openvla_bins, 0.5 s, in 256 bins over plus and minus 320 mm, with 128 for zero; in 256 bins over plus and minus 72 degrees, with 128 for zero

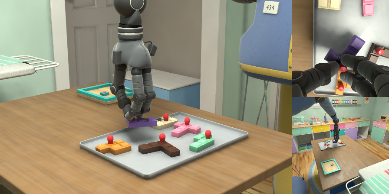R -36 33 1075, 0 96 27, 68 19 -70, 0, tips 0 -13 176, 15 10 178, -15 10 178. Camera 408, -1 -96 -27

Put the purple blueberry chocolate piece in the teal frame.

127 119 148 128 103 121 0 128 128 128 128 128 128 128 128 128
